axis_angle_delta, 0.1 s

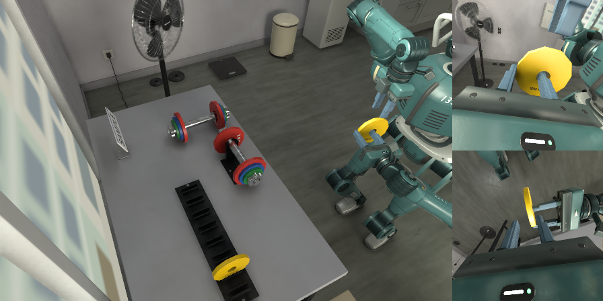R 361 -4 1104, 0 -1 -100, 26 97 -1, 36. L 395 2 1017, -26 -97 -2, -97 26 -1, 43. Base. Camera 1122 416 1732, -30 -58 -75, -89 45 1

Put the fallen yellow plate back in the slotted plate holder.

right position: 0.0 0.2 -0.3; rotation: 0.69 -0.36 0.63 0.3
left position: 0.0 0.0 0.1; rotation: -0.61 0.78 0.10 0.8; gripper: 2.8
base: 0.0 0.0 0.0
